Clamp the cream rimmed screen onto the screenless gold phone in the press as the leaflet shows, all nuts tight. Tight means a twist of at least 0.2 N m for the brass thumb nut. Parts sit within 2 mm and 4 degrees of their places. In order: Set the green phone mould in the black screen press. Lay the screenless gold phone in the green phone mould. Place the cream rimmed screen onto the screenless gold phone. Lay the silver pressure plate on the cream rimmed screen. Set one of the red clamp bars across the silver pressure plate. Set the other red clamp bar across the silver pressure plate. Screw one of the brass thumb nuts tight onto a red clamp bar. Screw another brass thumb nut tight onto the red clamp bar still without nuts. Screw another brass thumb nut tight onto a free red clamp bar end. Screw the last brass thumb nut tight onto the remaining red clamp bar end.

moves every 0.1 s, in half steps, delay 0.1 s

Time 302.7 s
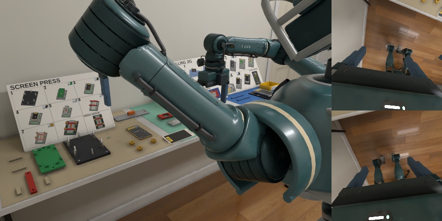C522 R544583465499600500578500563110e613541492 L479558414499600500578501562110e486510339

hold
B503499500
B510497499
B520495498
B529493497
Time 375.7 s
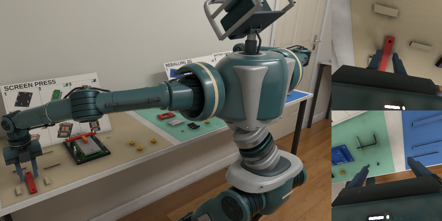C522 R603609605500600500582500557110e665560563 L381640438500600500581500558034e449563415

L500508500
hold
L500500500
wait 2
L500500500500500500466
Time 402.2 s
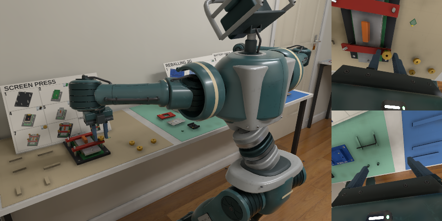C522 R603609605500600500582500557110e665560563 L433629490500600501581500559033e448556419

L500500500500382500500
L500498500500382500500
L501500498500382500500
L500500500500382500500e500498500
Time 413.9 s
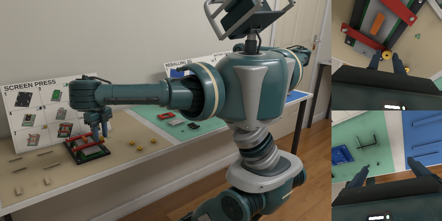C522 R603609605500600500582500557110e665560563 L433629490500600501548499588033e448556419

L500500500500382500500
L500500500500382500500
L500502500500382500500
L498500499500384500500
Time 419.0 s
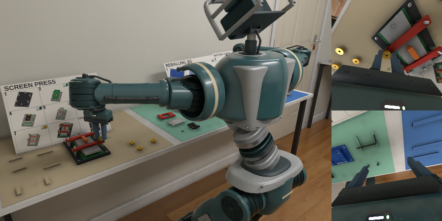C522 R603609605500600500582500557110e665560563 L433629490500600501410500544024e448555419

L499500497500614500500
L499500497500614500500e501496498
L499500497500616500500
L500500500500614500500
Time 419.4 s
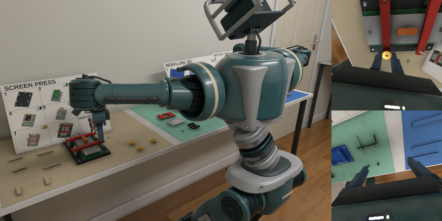C522 R604609605500600500582500557110e665560563 L433629490500600501476499597024e448556419

L500498500500614500500
L500498500500616500500e500498500
L498498499500616500500
L500498500500614500500
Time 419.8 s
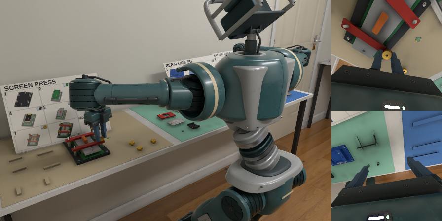C522 R603609605500600500582500557110e665560563 L433629490500600500560500580024e448556419

L500498500500588500500
L500498500500544500500
hold
hold
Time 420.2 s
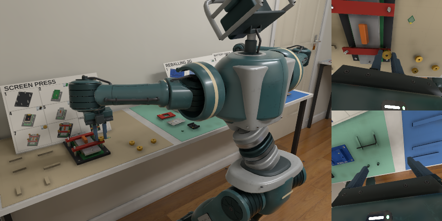C522 R603609605500600500582500557110e665560563 L433629490500600500591500542024e448556419

hold
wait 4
L500498500502510501500
L500498500502518501500
L500498500500514500500
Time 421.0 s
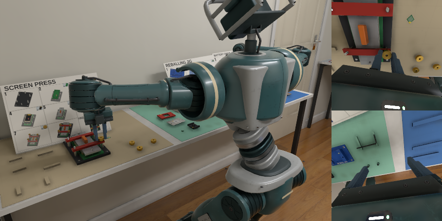C522 R603609605500600500582500557110e665560563 L433629490500600501592500538024e448557419

hold
hold
L500496500500504500510
hold
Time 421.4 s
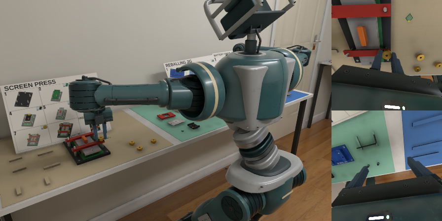C522 R603609605500600500582500557110e665560563 L433629490500600501594500535024e448557419

hold
hold
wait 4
L500502500
hold
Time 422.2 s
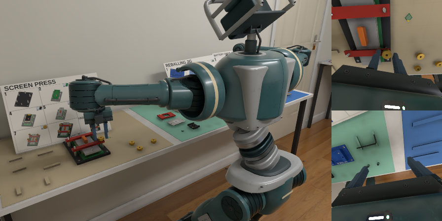C522 R603609605500600500582500557110e665560563 L433629490500600501594500534034e448557419

L500502500
Le500490504
hold
L500496500
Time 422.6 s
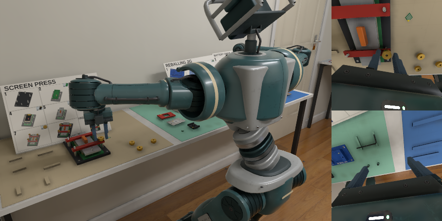C522 R603609605500600500582500557110e665560563 L433629490500600501594500534034e448556419

L503480499
L506462501500494500505
L520452505500474500500
L533452509500452500500
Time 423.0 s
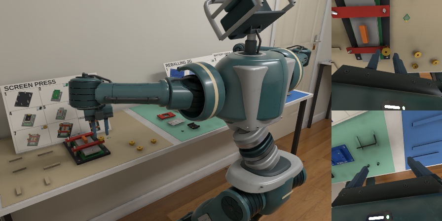C522 R603609605500600500582500557110e665560563 L434623490500600501593500538039e448555418

L546472511498436499500
L554490513498426499500
L556500514500424500500
L556500514500422500500
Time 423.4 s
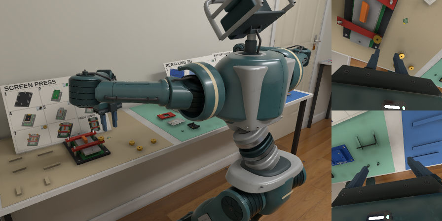C522 R603609605500600500582500557110e665560563 L445618493500600500563500578039e448553419

L556500514500422500500e498486517
L556500514500424500500
L556500514500424500500
L556502514501422498500
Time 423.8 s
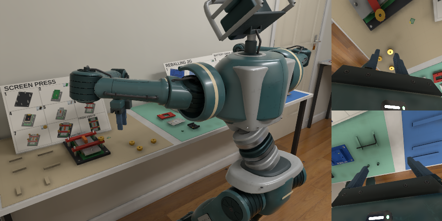C522 R604609605500600500582500557110e665560563 L457618496499600500509500600039e448551423

L556500514501422498500
L556500514500422500500
L556500514500422500500e500482533
L556500514500422500500
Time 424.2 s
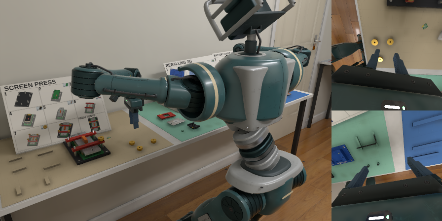C522 R603609605500600500582500557110e665560563 L470618499500600500452500588039e447550428

L555500511500424500500
L555500511500424500500
L554502513500424500500
L549508513500432500500e505488545
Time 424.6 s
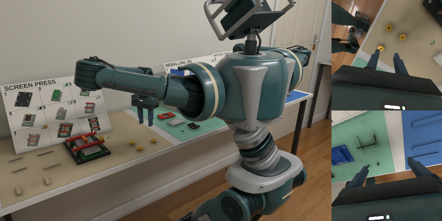C522 R603609605500600500582500557110e665560563 L482618502500600500411500546039e447546437

L533530509500454500500
L516550503500476500500
L504550500
L500536500
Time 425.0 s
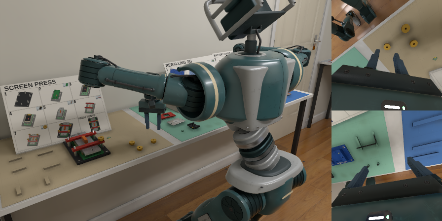C522 R603609605500600500582500557110e665560563 L488626504500600499402500518039e448547445

L500522500
L500512500
hold
hold
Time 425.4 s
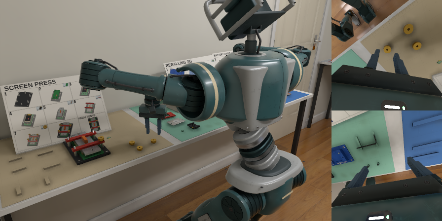C522 R603609605500600500582500557110e665560563 L488630504500600500402500518039e447550447

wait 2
L499514502501504498500
L496528503501506498500
L497536501500506500500
L499536502
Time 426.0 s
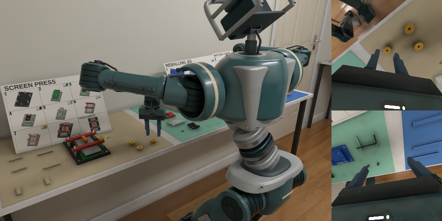C522 R603609605500600500582500557110e665560563 L488633504500600500402500521039e447551447

L500530500e501508512
L500522500
L500512500
L500506500
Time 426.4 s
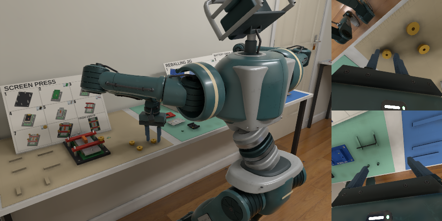C522 R603609605500600500582500557110e665560563 L487640504500600500402500522039e447554450

hold
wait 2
L500500500500500500461
hold
hold
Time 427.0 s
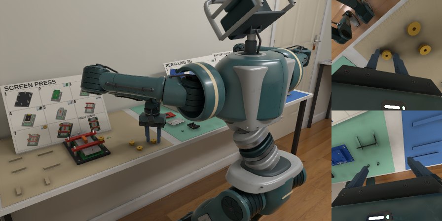C522 R603609605500600500582500557110e665560563 L487641504500600500402500522039e447554450

hold
hold
hold
L500490500
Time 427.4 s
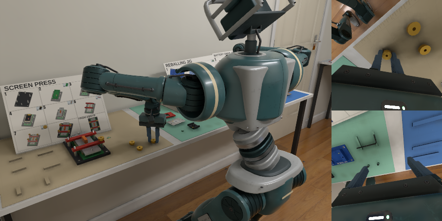C522 R603609605500600500582500557110e665560563 L487641504500600500402500522024e447554450

L500474500
L500452500
L498430499
L494420495500488500500
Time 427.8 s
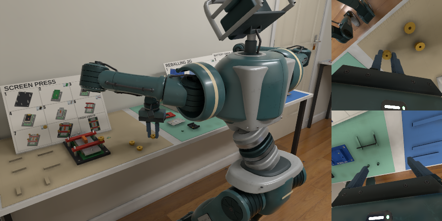C522 R603609605500600500582500557110e665560563 L487633504500600500402500522024e447552448

L483422485500468500500e500468453
L471440477500450500500e501476447
L461468470500436500500e501494443
L458488467498430499500
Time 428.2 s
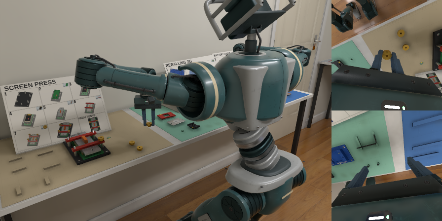C522 R603609605500600500582500557110e665560563 L483618500500600501400500493024e448545438

L457494466498428499500
L457496466499426502500
L457496466499426502500
L456496467497428501500
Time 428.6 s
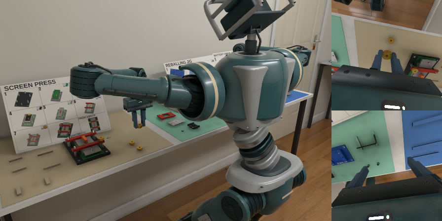C522 R603609605500600500582500557110e665560563 L473616493500600501420501440024e448548424

L454496471499428502500
L452494475499426502500e509510458
L449494477500426500500e510508465
L446496483500426500500
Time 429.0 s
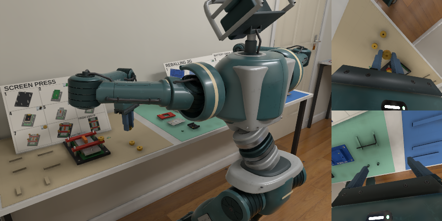C522 R603609605500600500582500557110e665560563 L463615486500600500465500406024e450552414

L442496487499426502500
L440496491499428502500
L437494496500426500500
L433494501500426500500
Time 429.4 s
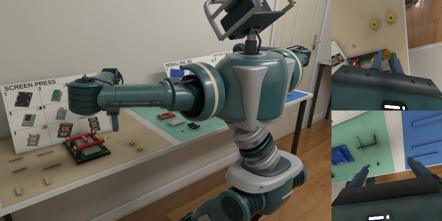C522 R603609605500600500582500557110e665560563 L450614483500600500521500402024e451554409

L431496504499426502500
L429496508499428502500e495484520
L425494513499426502500
L422494518499426502500
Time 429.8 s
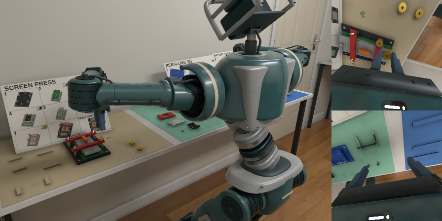C522 R603609605500600500582500557110e665560563 L434613484500600500570500429024e450553411

L419496521500426500500
L419496521502426501500
L419494521501426503500
L420494523499428502500
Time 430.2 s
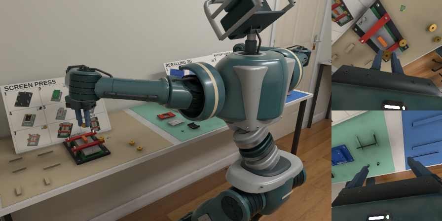C522 R603609605500600500582500557110e665560563 L416612488501600500598499479024e448550420

L422496524499428502500e495490566
L430500520499436502500e498492564
L441504516501448503500
L460514509501466503500
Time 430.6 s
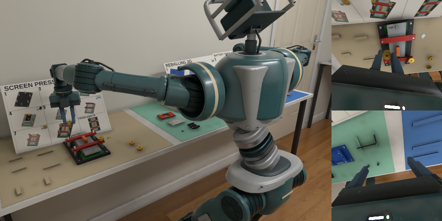C522 R603609605500600500582500557110e665560563 L400612493501600500595499530024e447548435

L483524503500486500500
L497526501500496500500
L502524501
L500518500
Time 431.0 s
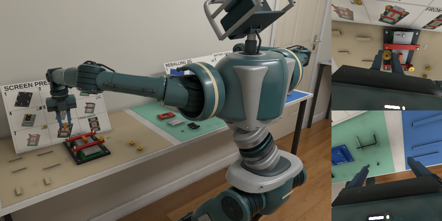C522 R603609605500600500582500557110e665560563 L396617494500600500591500541024e447551440

L500512500
hold
L500502500
hold
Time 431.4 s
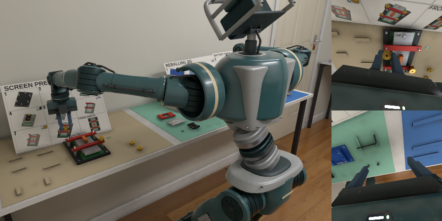C522 R603609605500600500582500557110e665560563 L396619494500600500591500541024e447552440

hold
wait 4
L501510498
L502520496
L502526496502500501500
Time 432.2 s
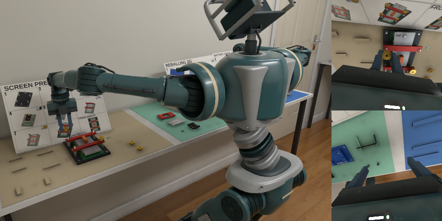C522 R603609605500600500582500557110e665560563 L396621494500600500591500541024e446552440

L501526498
L501522498
L500518500
L500512500
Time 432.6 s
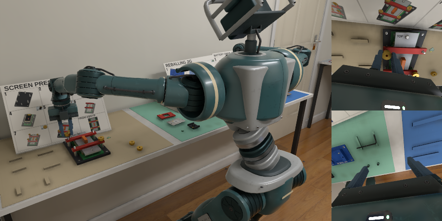C522 R603609605500600500582500557110e665560563 L396626493500600501591500541024e446554440

L500508500
L500510500
L500510500
L500506500
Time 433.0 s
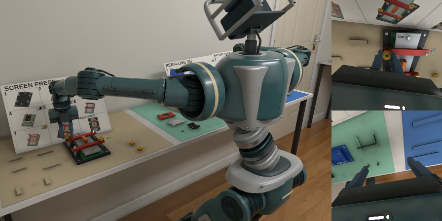C522 R603609605500600500582500557110e665560563 L396628493500600501591500541024e446555440

hold
hold
L500502500500550500500
L500502500500600500500
L502502501498616499500
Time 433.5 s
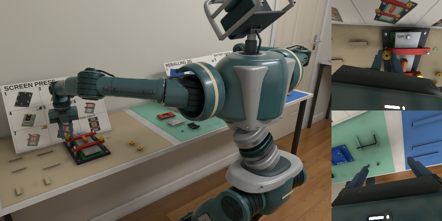C522 R603609605500600500582500557110e665560563 L396629493499600501596500526024e446556440

L502502501498616499500
L502502501500616500500e500500500
L503502499500618500500
L503502499500618500500
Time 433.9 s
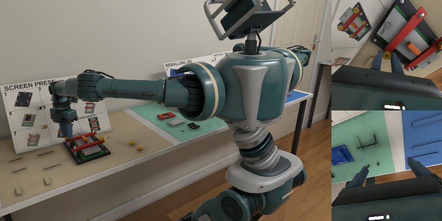C522 R603609605500600500582500557110e665560563 L396629493500600501582501442024e446557440

L503502499500618500500
L503502499500616500500
L503502499500616500500
L503502499499616502500
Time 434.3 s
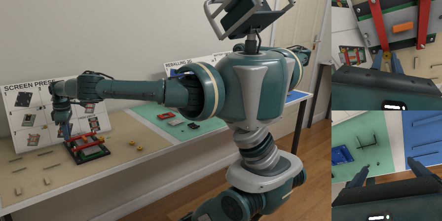C522 R603609605500600500582500557110e665560563 L396629493500600501506501400024e446558439

L503502499499618502500e499500497
L503502499498618499500
L503502499498616499500
L503502499498616499500
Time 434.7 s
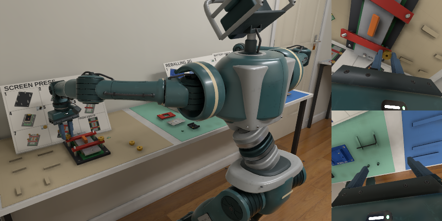C522 R603609605500600500582500557110e665560563 L396629493499600501426500433024e446559439

L503502499498616499500
L503502499500618500500
L503502499499618502500e502496496
L501502498499616502500
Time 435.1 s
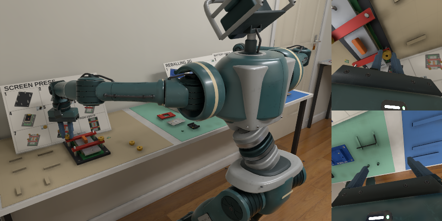C522 R603609605500600500582500557110e665560563 L396629494500600501401500515024e446560439

L501502498498616499500
L501502498498618499500
L501502498499616502500
L501502498500616500500
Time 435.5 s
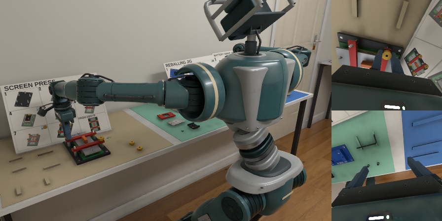C522 R604609605500600500582500557110e665560563 L396629493500600501450499587024e446560439

L501502498498618499500
L503502499499616502500e497500501
L503502499500608500500
L502502501498568499500
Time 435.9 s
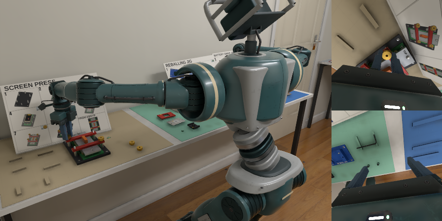C522 R603609605500600500582500557110e665560563 L396629493499600501536499593024e446561438

L502502501498524499500
hold
hold
L503502499500498500510
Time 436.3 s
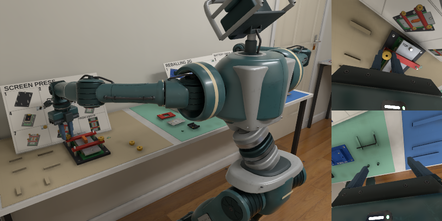C522 R603609605500600500582500557110e665560563 L396629493500600501563500578024e446561438

L502502501500498500509
hold
hold
L500498500500492500500
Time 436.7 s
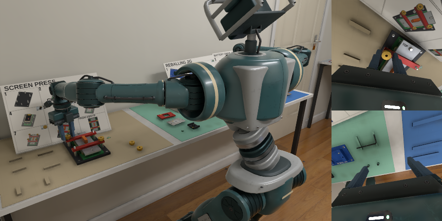C522 R603609605500600500582500557110e665560563 L396629493500600501562500578033e446561438

L498498499500450500500
L498500499500406500500
L500500500500388500500e501494503
L500500500500384500500
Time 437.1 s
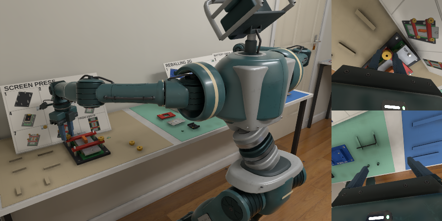C522 R603609605500600500582500557110e665560563 L396629493500600501529499596033e446561438

L500500500500382500500
L500500500501382498500
L500500500500384500500
L500500500500384500500e502490501
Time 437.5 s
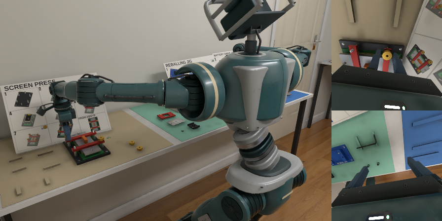C522 R603609605500600500582500557110e665560563 L396629493500600500443500582033e446560439

L500500500500382500500
L500500500500384500500
L500502500500384500500
L500500500500384500500
